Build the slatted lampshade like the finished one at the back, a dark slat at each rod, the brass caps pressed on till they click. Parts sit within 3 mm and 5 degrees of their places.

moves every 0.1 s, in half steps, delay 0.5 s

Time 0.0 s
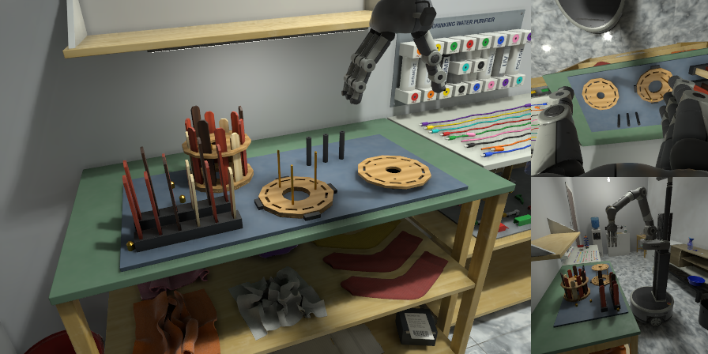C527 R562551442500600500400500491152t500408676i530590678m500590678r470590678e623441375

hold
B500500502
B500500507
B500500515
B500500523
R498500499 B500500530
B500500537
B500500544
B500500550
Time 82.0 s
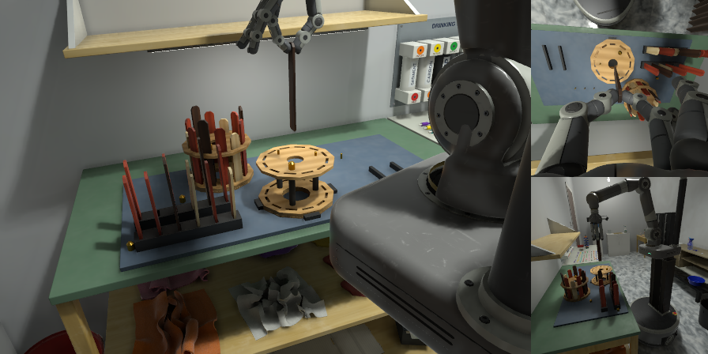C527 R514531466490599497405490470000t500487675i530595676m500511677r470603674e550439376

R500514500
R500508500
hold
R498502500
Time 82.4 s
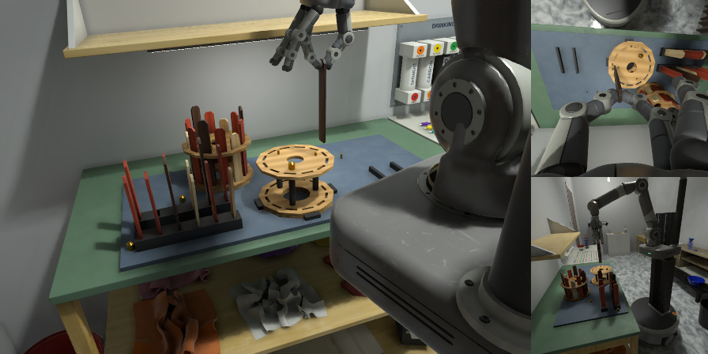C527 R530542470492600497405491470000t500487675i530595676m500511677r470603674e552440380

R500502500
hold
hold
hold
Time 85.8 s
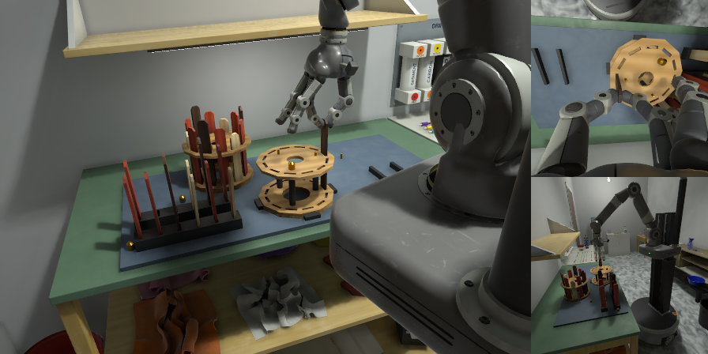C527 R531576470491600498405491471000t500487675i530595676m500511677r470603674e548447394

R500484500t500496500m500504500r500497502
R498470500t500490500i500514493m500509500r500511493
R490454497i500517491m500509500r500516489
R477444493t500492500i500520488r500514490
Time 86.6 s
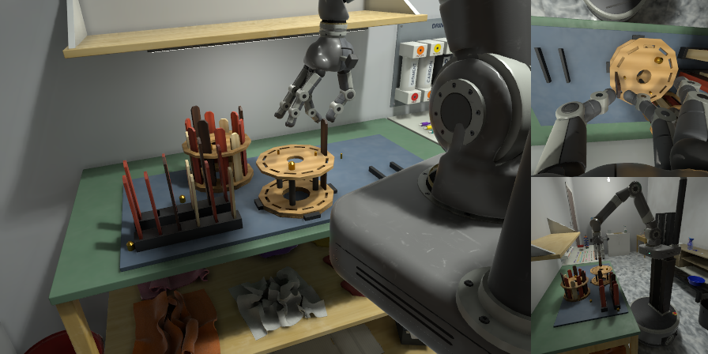C527 R530571470491600498405491471015t500480675i530602673m500519678r470607671e548446392

R398490474500498498500i500502498r500505496
R396494474r500504497
R396498474i500501499
R399502472500500498500
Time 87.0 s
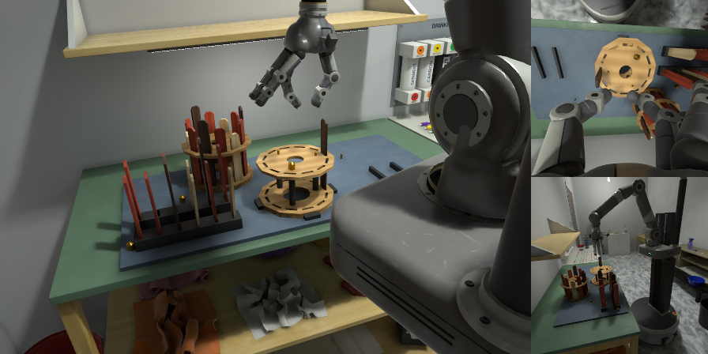C527 R517561467492600498405492471026t500474675i530621660m500524678r470619662e547443386

R398502474
R396502474
R397504472500500500500
R399508472e445524504
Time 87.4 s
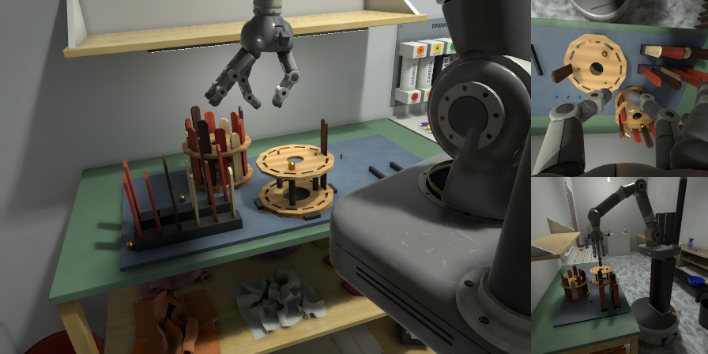C527 R493559461494600498405493470026t500474675i530624657m500524678r470623658e540444384

R397510472500498500500e443526503
R397510472
R398512474502500500500
R400514474502500498500
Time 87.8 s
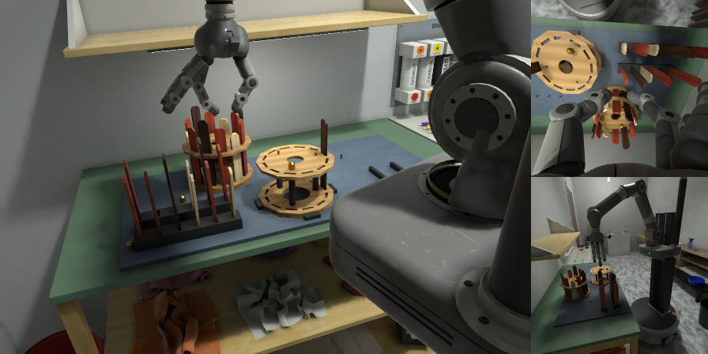C527 R470559454495600498405495471026t500474675i530624657m500524678r470624657e531447386

R399520472
R403526472
R410534475
R424540479502500500500
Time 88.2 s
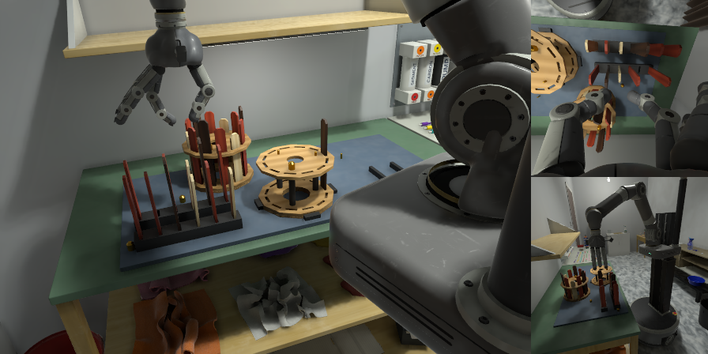C527 R447561448496600498405496470026t500474675i530624657m500524678r470624657e519454387

R453544486
R481540494
R496526500
R500514500
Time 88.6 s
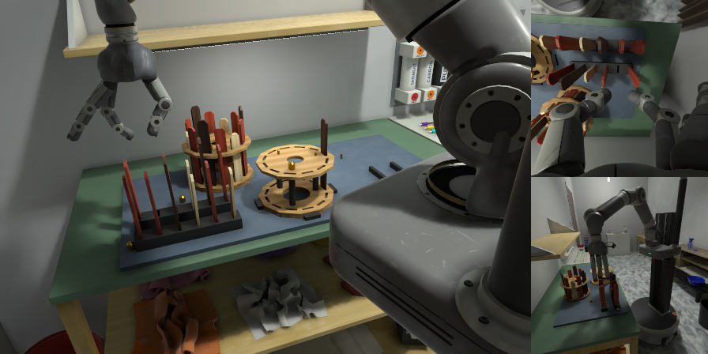C527 R425566442498600498405497470026t500474675i530624657m500524678r470624657e505464389

R500506500
hold
R502500502
hold
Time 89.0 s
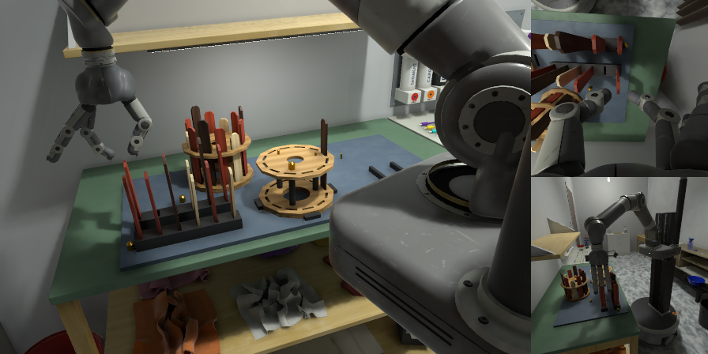C527 R416575439498600499404498470026t500474675i530624657m500524678r470624657e496472390

hold
R502506500t500503500m500497500
R502512500m500496500
R502518502t500504500
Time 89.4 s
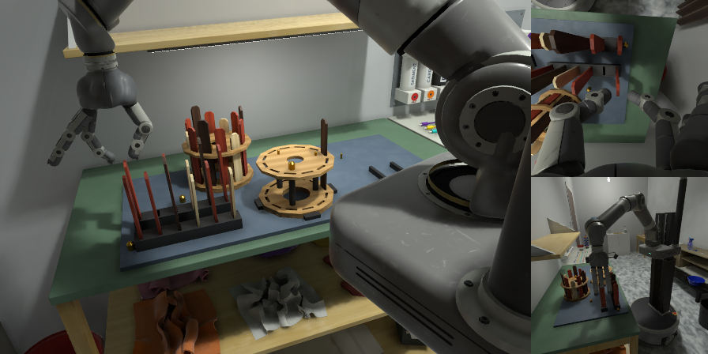C527 R416577439498600499405497470026t500474675i530624657m500524678r470624657e496473390

R502520502t500504500m500496500
R500518500t500504501m500496501
R500514500m500496501
R500510500t500504500m500495500
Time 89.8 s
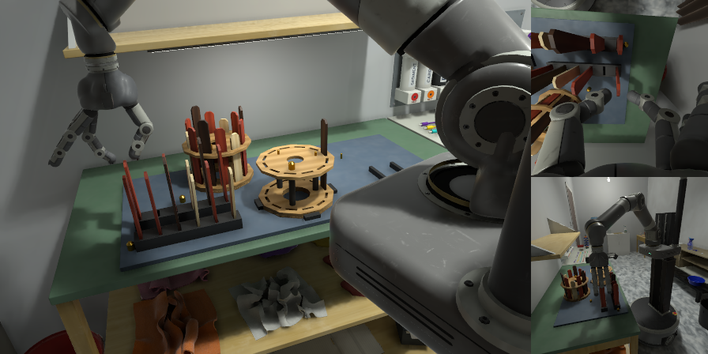C527 R416578439498600499405497470024t500475675i530624657m500523678r470624657e496473390

R502506500t500505500m500494500
Rt500505500m500494500
R500498500t500505500m500494500
R500486500t500505500m500494500
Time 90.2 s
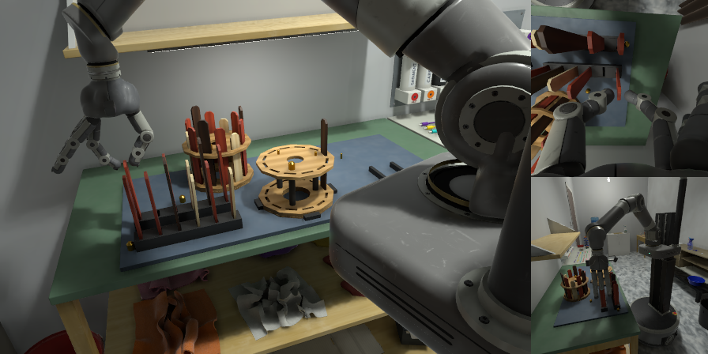C527 R416582440498600499405497470015t500479676i530624657m500518678r470624657e495474391

R500470500t500502499m500495498
R500442500t500507497i500497503m500488494r500495504
R502418500500502500500t500511494i500494505m500481490r500493506
R508404499500510500500t500513494i500493506m500480490r500492506
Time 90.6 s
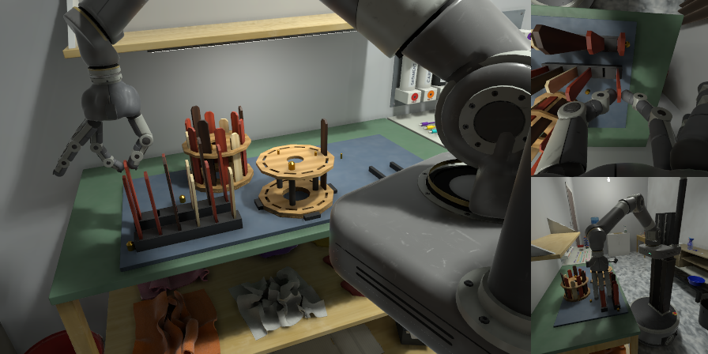C527 R417583440498600499405497470004t500484676i530624657m500512679r470624657e495475391

R514400498498518502500t500513494i500492506m500479490r500492506
R525400497498526502500i500492506r500492506
R537402496498534500500i500492506r500492505
R551408496498540502500i500492505r500492505
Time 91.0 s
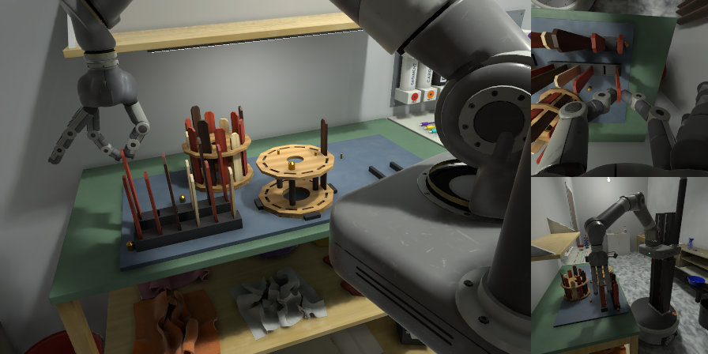C527 R416573440497600499404497471001t500485676i530623658m500510678r470622659e496472390

R563418499498542502500i500492505r500492505
R578432501498544502500i500492505r500492505
R586446502500544502500i500492505r500492505
R594460503500542500500i500492504r500491504
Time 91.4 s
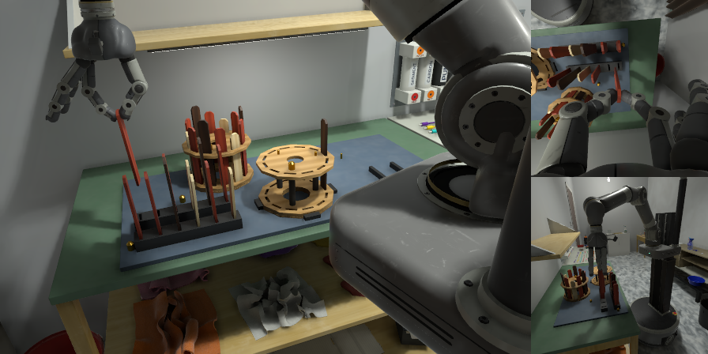C527 R421551439496600499401496487000t500486675i530614665m500509678r470613666e503464386

R600474504500540500500i500493504
R604488506500538500500
R606496507498536500500i500496502r500498501
R604504508498536500500
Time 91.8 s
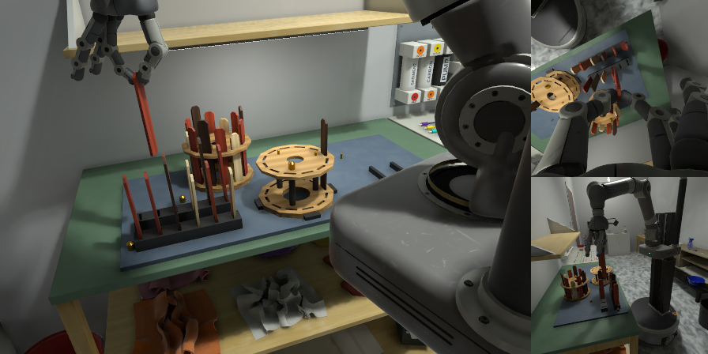C527 R436534439493600500402493520000t500486675i530604671m500509678r470603672e515452379

R602510508500534498500
R602516508500532498500
R602518508500532498500
R602522508500534498500
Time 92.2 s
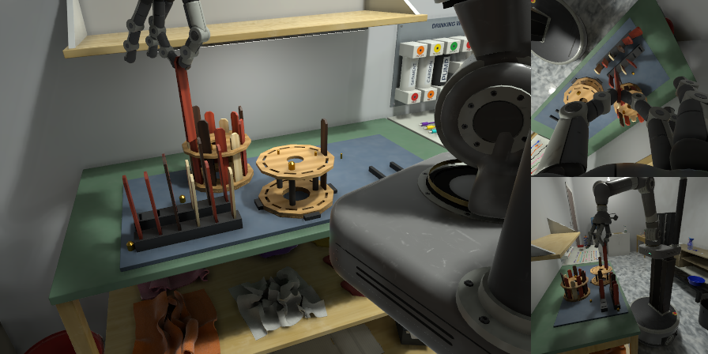C527 R458529440492600503413492549000t500486675i530597676m500509678r470595676e531442371

R602528510500534498500
R598532510500536498500
R594536509500538498500
R586544508500536496500
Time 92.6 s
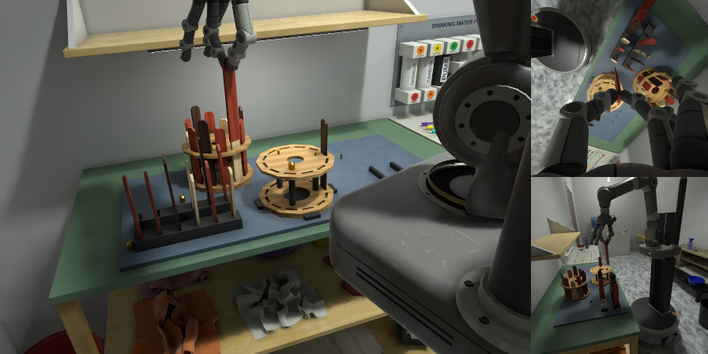C527 R481532442492600504429491570000t500486675i530594677m500509678r470594676e544438365

R572548506500532496500
R544546505500522498500
R518540500500510500500
R506528501
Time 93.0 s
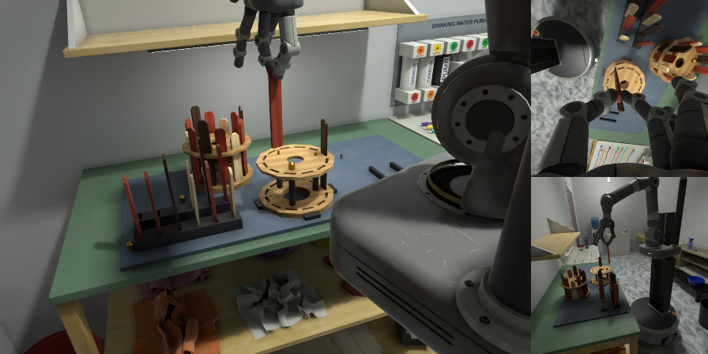C527 R504539444494600507451492587000t500486675i530594677m500509678r470594676e554436360

R500516500
R500506500
R500502500
R500502500
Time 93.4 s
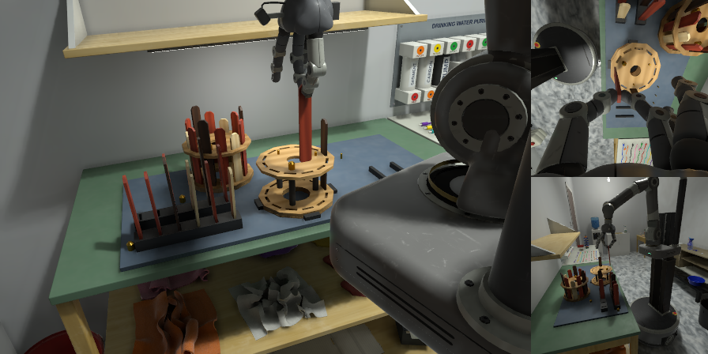C527 R517549446497600507470492595000t500486675i530594677m500509678r470594676e556436359

hold
hold
hold
R502500504500502500500
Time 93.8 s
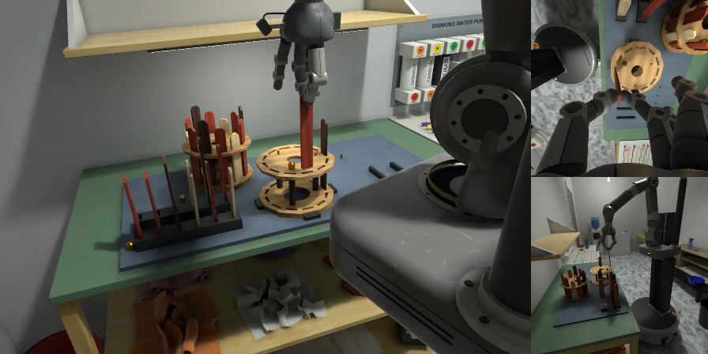C527 R517552445497600507470492595000t500486675i530594677m500509678r470594676e555436361

R503502506
R504506504
R502512502
R500520500
R498528498
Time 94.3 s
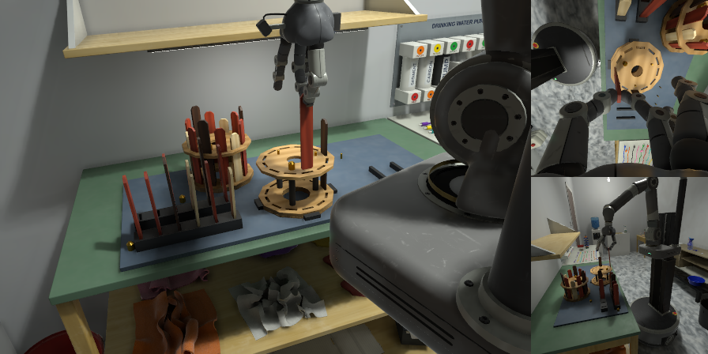C527 R517552445497600507470492595000t500486675i530594677m500509678r470594676e554436361

R498542498
R500554498502500498500
R498568498
R498574498e460512532
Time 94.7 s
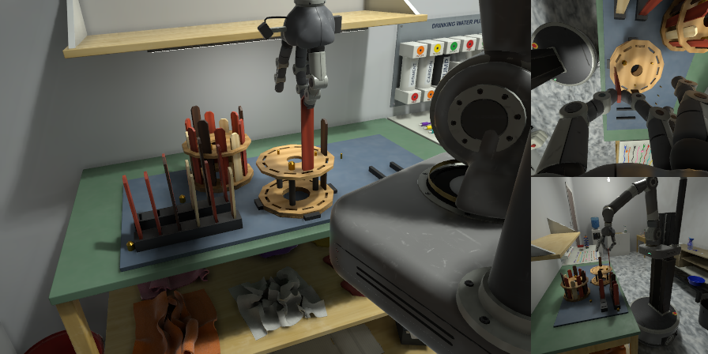C527 R518555446497600507471492595000t500486675i530594677m500509678r470594676e553436362

R500566498e462512528
R500550498
R502536500
R500526500
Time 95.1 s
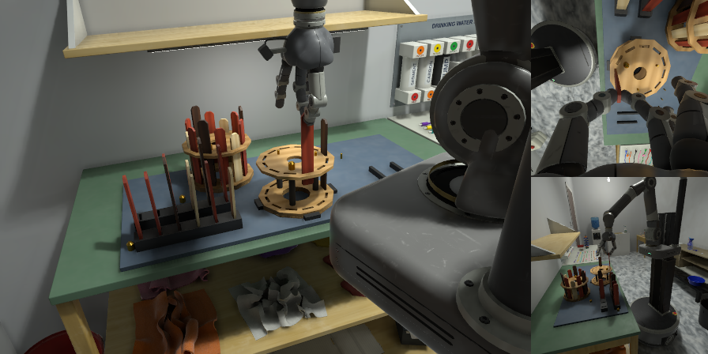C527 R518565446498600508471492595000t500486675i530594677m500509678r470594676e550437366

R500516500
R500510500
hold
hold
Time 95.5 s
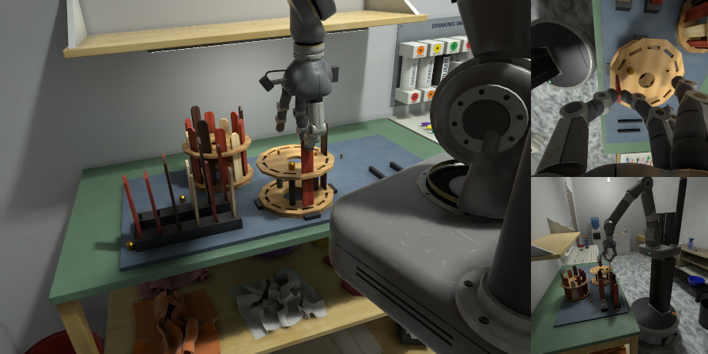C527 R518579446498600508471492595000t500486675i530594677m500509678r470594676e542440373

hold
Rt500506498m500489496
Rt500499500m500499500
R500498500t500498500m500501500
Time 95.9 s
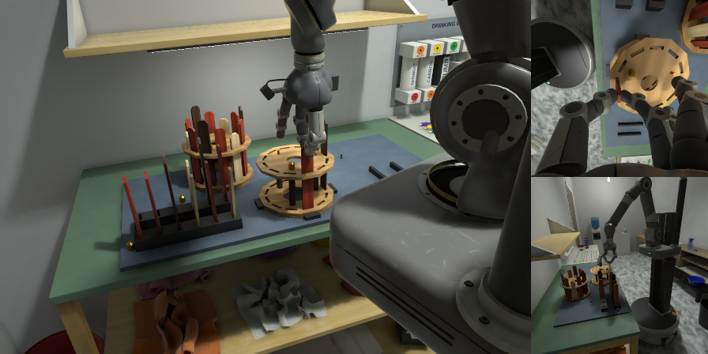C527 R518582446498600508471492595000t500486675i530594677m500509678r470594676e539441375

R500496500t500497500m500503500
R500484500t500497499m500504499
R498468500t500492500i500509496m500510500r500509496
R490448501t500486500i500517491m500515500r500519490
R474436501500500498500t500489501i500523486r500520489
R444440495501500494500i500519487r500516489
R415454490501500494500r500512491
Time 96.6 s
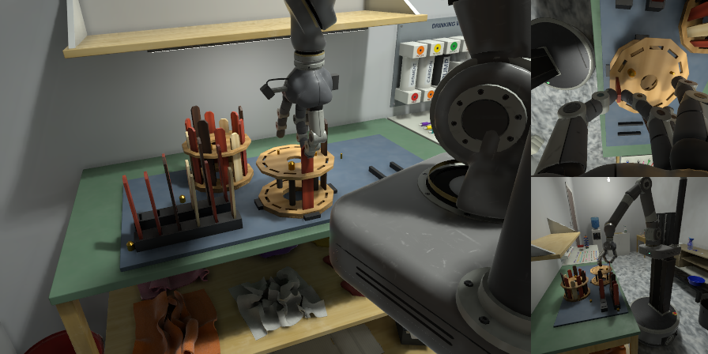C527 R518581446498600508471492595005t500483676i530594677m500512679r470594676e540441375

R397472484499500494500t500499500i500507494r500509492
R394486479499500494500i500504496
R394496475501500494500i500503497r500502498
R395500471501500494500i500504497r500505496
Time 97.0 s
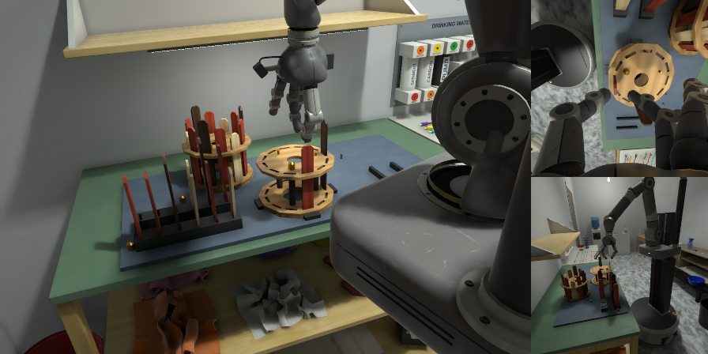C527 R513569446499600509471491595030t500472676i530614666m500526678r470613666e544439369

R393504471500500496500r500505496
R393508471500500496500i500503497r500504496
R395508471501500494500
R397508470501500494500
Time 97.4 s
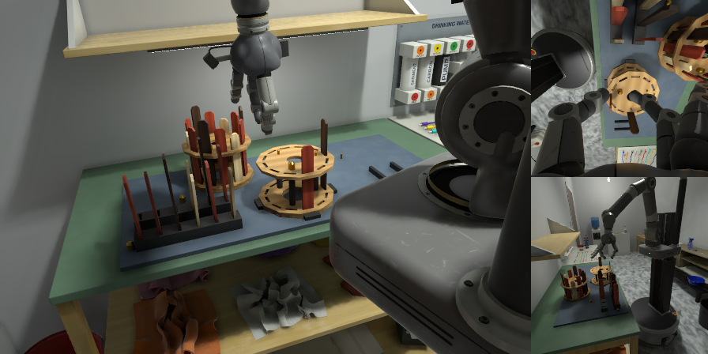C527 R491564442504600509471493595033t500471676i530621660m500527678r470620661e538440368

R397510468501500494500r500504496e428538496
R397512468501500494500r500503497
R395512467501500494500
R395512467501500492500
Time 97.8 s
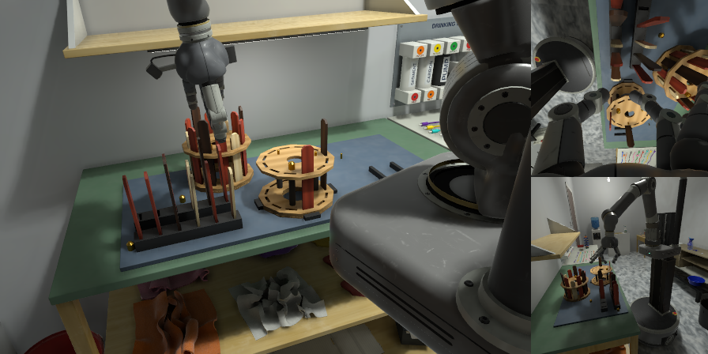C527 R467565435509599509471494596033t500471676i530624657m500527678r470623659e524445370

R397512466499500490500
R402518464499500488500r500503497
R415530470502502486500
R434544476502502486500
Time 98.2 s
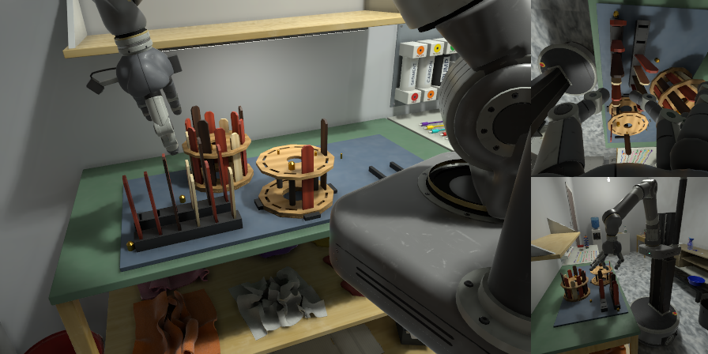C527 R444567428514598509471495596033t500471676i530624657m500527678r470621660e508454370

R463570488501500488500r500503497
R490594497501500490500
R504604500499502494500r500503497
R506606501498500498500r500507494
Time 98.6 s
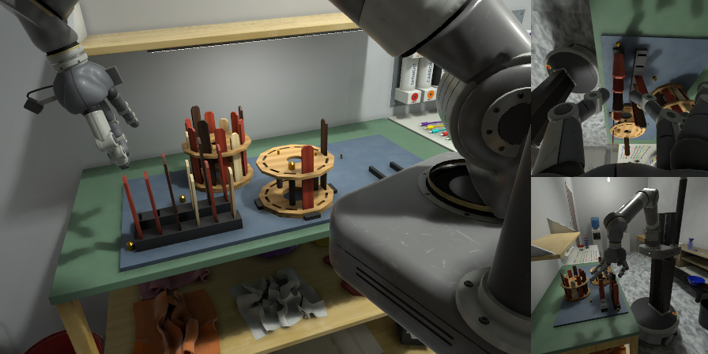C527 R421570420524597509471498596033t500471676i530624657m500527678r470620661e490469370

R506602503500500500500
R506592503502500500500r500508493
R502570502r500503497
R502550500
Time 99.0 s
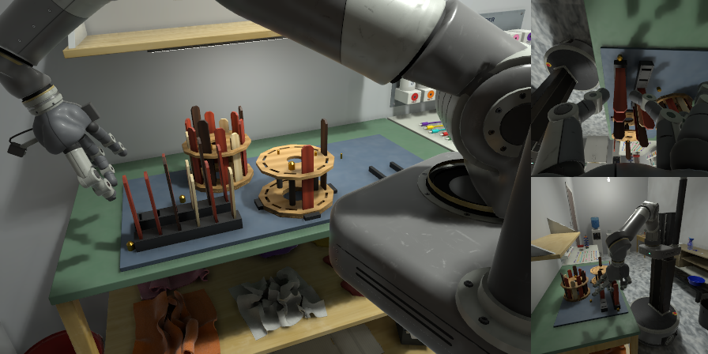C527 R415588417533594510472500596033t500471676i530624657m500527678r470618663e477488370

R502530500
R500514500
R500506500
R500504500
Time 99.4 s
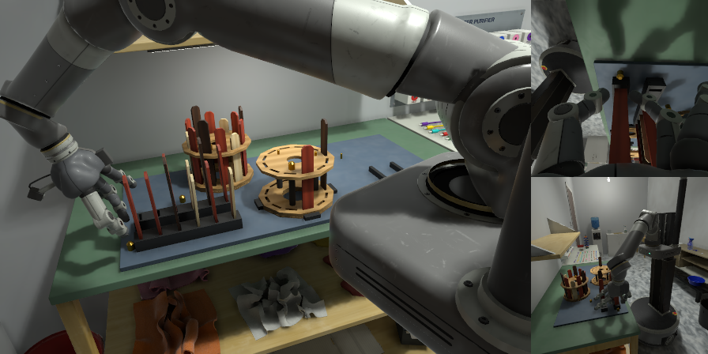C527 R416609418535593510473500596033t500471676i530624657m500527678r470625657e472500373

hold
R500502500
hold
hold
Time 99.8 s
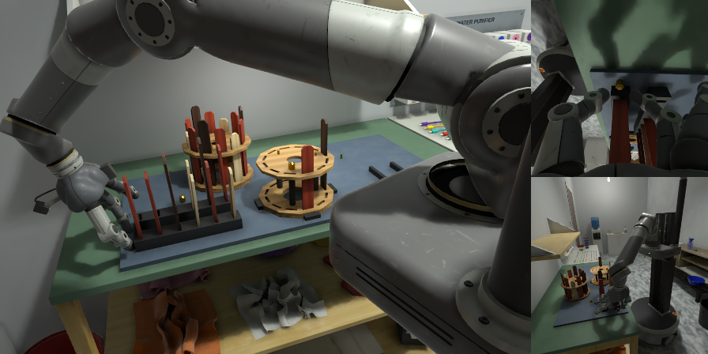C527 R416615418534593510472500596033t500471676i530624657m500527678r470624657e471504373

hold
R502506502t500505500m500494500
R502512502
R500518502t500505500m500494500
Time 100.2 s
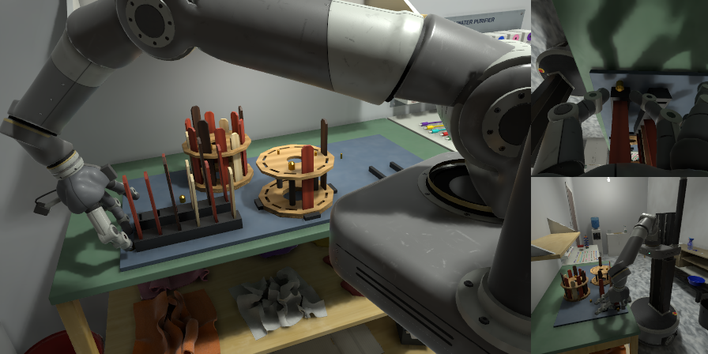C527 R416616418534593510473500596033t500471676i530624657m500527678r470625657e471504373

R500518500t500505500m500494500
R500514500t500505500m500494500
R500508500t500505500m500494500
R500504500t500505500m500494500
R500502500t500505500m500494500
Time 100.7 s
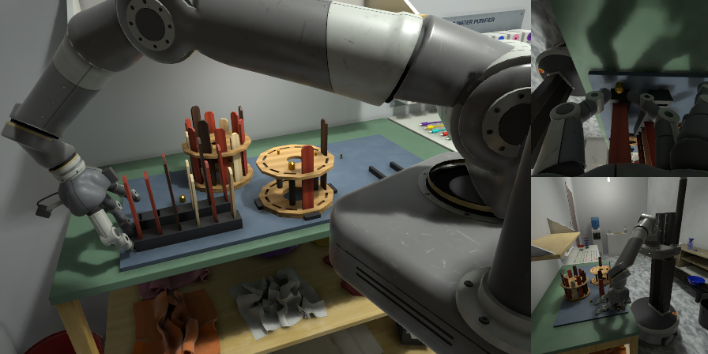C527 R416618418534593510473500596025t500474676i530624657m500523678r470625657e471505373

Rt500503499m500496498
Rt500507497i500495504m500490495r500495504
Rt500511495i500493506m500483492r500493506
Rt500512495i500492506m500483492r500493506
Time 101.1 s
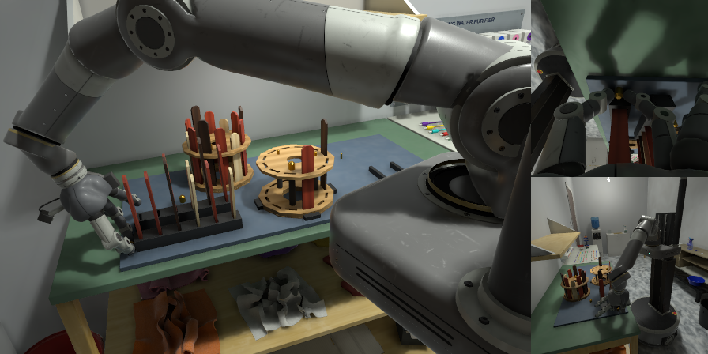C527 R416620418534593510473500596014t500479676i530624657m500517679r470625657e470508374

Rt500512495i500492506m500483493r500492506
R500498502i500492506r500492506
R500486502i500492505r500492506
R500466500t500510496i500492505m500485494r500492505
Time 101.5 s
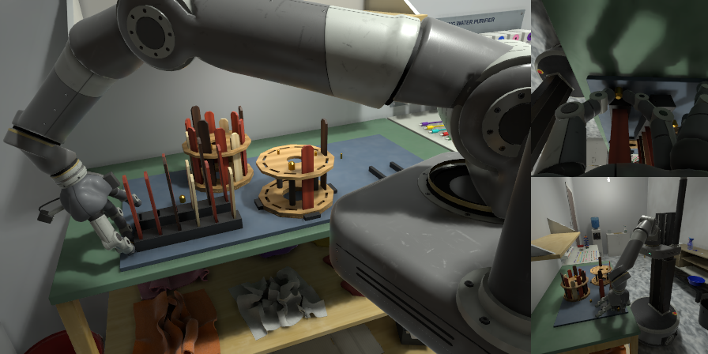C527 R416620418534593510473500596011t500480676i530622659m500514678r470622659e470508374

R498432498t500506498i500492505m500491497r500492505
R494404497t500505498i500492505m500492497r500492505
R487390492500502500500i500492505r500492504
R483384492500504500500t500507498i500492504m500489496r500494503
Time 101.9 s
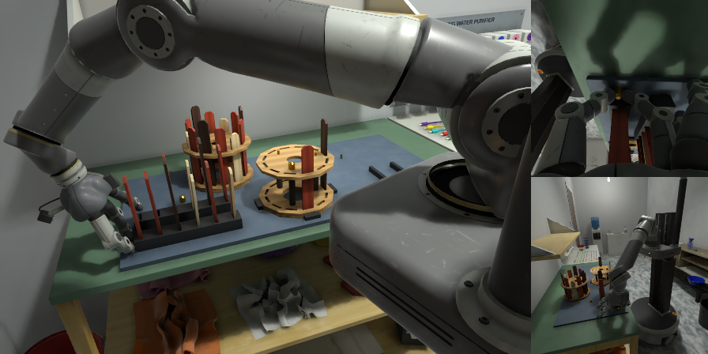C527 R416620418534593510473500596010t500481675i530612666m500514678r470613666e470508374

R490382497500506498500t500508497m500487495r500496502
R505384505500508498500t500509497m500485494r500495502
R534396520498508500500t500510496i500498501m500484493
R560410535500508500500t500512496m500482493
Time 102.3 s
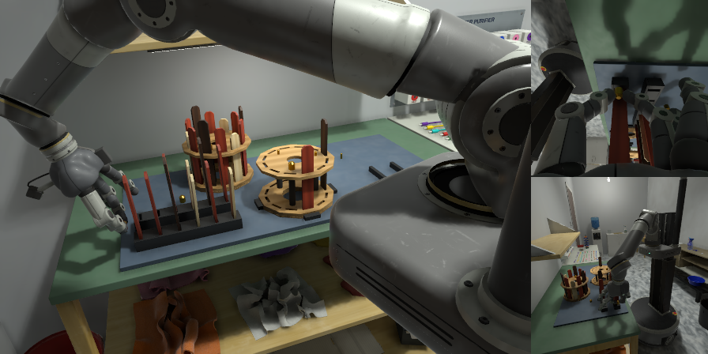C527 R415604418534594510473500596011t500480676i530603672m500515678r470604672e473499372

R583430548500510498500
R592448555498508498500i500499500
R598464560498506498500m500482492
R602472560500506498500
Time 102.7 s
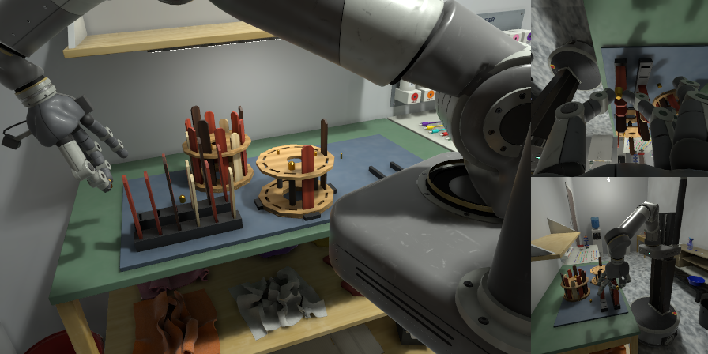C527 R414578418534594509477499597010t500480676i530596676m500514678r470597675e477489371

R602480560500506498500
R601486562500506498500
R601492562500506500500
R601496562500504500500t500510496m500484493
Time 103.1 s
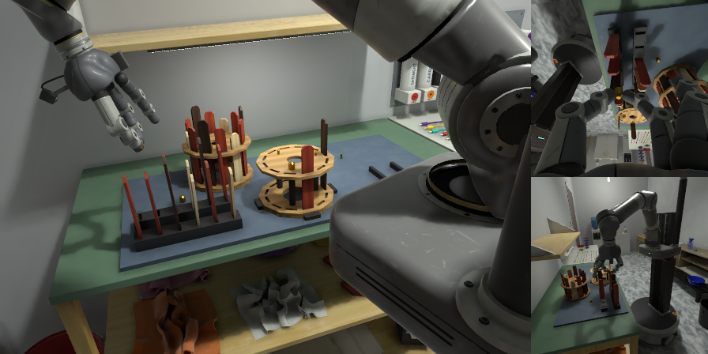C527 R433564429534594506483500599010t500481676i530595676m500514678r470595676e488473372

R601502564500504498500t500509497m500486494
R599510566500504498500t500505498i500499501m500491496r500499501
R597520566500504498500i500500501m500492497
R595528564500506500500i500501500m500491496r500501500
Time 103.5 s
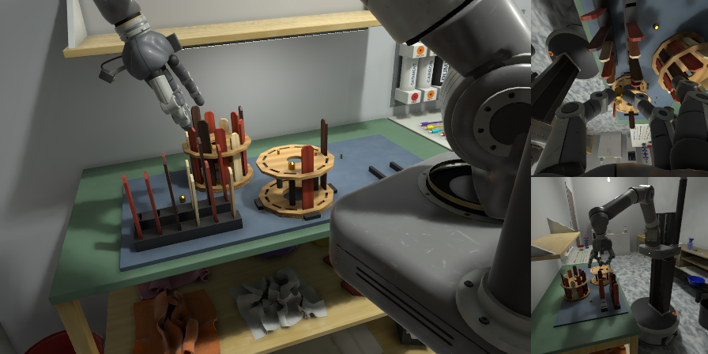C527 R456560443535594505488500599010t500481676i530594676m500514678r470595676e499462376

R589542563500506500500i500502499m500492497r500502499
R580558560500504498500t500506498i500501499m500490496r500501499
R557576547m500491497e487530539
R535584530502502500500t500507498m500489496e480534534
